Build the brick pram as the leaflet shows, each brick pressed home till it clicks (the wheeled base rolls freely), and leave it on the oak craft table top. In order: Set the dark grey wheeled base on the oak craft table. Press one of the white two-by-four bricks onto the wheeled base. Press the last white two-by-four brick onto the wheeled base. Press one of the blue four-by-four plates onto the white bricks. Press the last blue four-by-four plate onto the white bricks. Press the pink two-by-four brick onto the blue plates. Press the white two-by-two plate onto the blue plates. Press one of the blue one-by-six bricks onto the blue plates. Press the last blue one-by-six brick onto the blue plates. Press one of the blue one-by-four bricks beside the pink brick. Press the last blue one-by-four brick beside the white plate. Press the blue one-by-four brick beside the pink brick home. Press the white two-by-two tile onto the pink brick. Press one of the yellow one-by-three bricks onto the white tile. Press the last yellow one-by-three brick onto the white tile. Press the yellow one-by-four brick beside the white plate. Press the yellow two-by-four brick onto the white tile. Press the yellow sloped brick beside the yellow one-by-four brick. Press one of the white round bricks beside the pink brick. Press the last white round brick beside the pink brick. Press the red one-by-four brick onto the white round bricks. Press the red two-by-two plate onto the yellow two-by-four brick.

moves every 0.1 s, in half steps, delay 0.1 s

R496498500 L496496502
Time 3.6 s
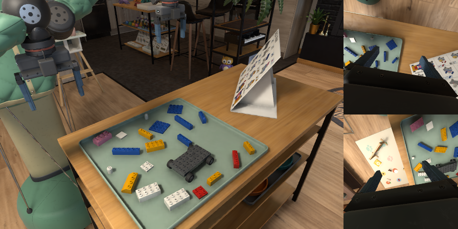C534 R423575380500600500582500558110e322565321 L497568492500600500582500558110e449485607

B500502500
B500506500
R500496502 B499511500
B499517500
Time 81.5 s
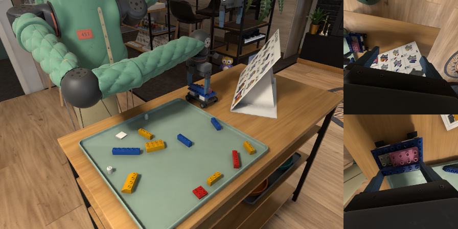C534 R526622483500600500564500423095e430575401 L571568550500600500582500558110e522485664

hold
R498500502
R498500500
R498500500
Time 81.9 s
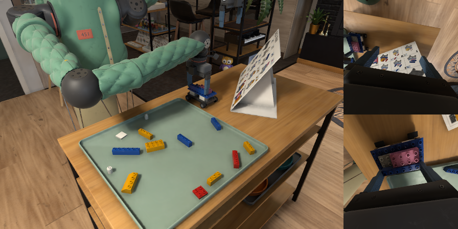C534 R526623484500600500564500423095e430575401 L571568550500600500582500558110e522485664

R498500500
R498502502
R498508502
R498514502
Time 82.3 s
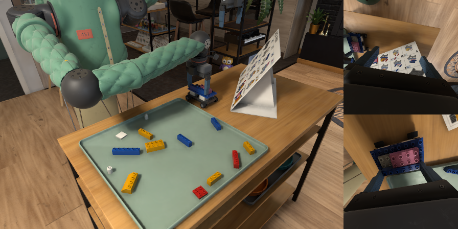C534 R526624484500600500564500423095e430576401 L571568550500600500582500558110e522485664

R498520500
R498522500
R498518500
hold
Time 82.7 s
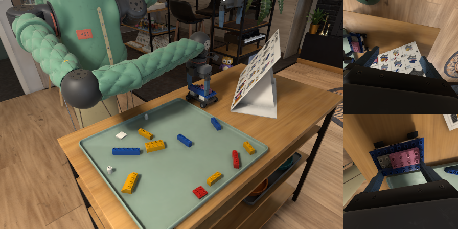C534 R526624484500600500564500423095e430576401 L570568550500600500582500558110e523485664

R498518500
hold
hold
hold
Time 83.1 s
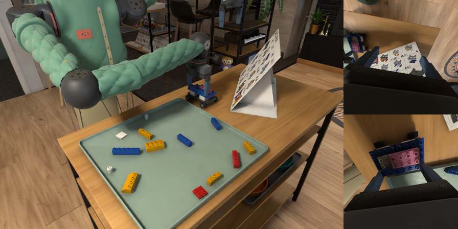C534 R526625484500600500564500423095e430576402 L571568550500600500582500558110e523485664

R498508502
R498500502500500500514
R498498500500500500510
hold
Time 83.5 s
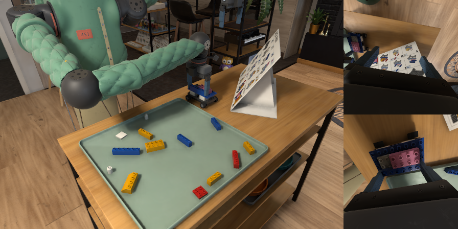C534 R526625484500600500564500423104e430576401 L571568550500600500582500558110e523486664

R496496502
R496492502
R496472502
R492452495e508486503
